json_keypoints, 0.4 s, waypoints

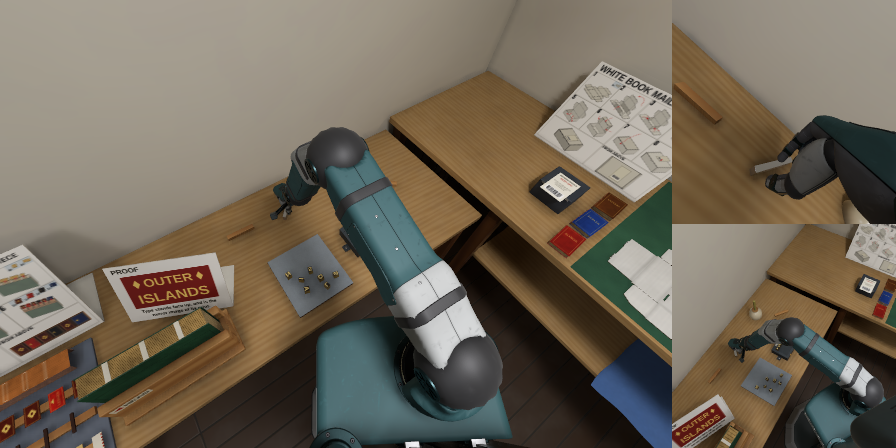R 609 325 82, 3 1 -100, 87 50 3, 12, tips 15 27 125, 16 66 126, 6 44 74. Base. Head -2 58. Camera 9 171 923, 53 -2 -85, -3 -100 0
{"arm": {"points": [606.2, 324.1, 202.2, 595.2, 316.8, 81.8, 623.3, 332.9, 82.6], "thumb": [15.3, 27.5, 124.9], "index": [15.6, 66.1, 125.8], "middle": [6.5, 43.6, 74.0]}, "base": [0.0, 0.0, 0.000], "head": [-0.034, 1.011]}

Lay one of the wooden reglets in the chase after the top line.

{"arm": {"points": [584.9, 428.2, 200.0, 565.0, 433.1, 80.7, 593.0, 449.4, 81.1], "thumb": [15.2, 27.6, 124.9], "index": [15.5, 65.9, 125.7], "middle": [6.4, 43.7, 74.2]}}
